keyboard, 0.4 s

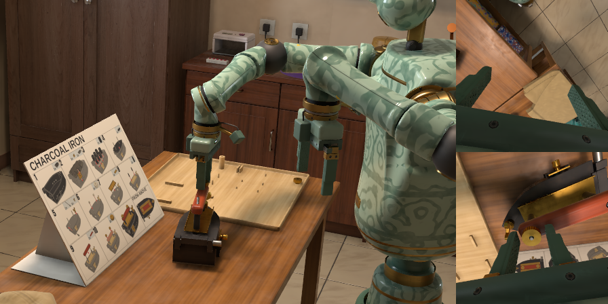R -17 693 1732, -1 100 -1, -25 -1 -97, 37. L 197 518 1350, 0 100 1, 29 1 -96, 110. Base. Camera 1635, 2 33 94, 100 -6 0

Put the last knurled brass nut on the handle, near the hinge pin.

R> d1 r19 w1
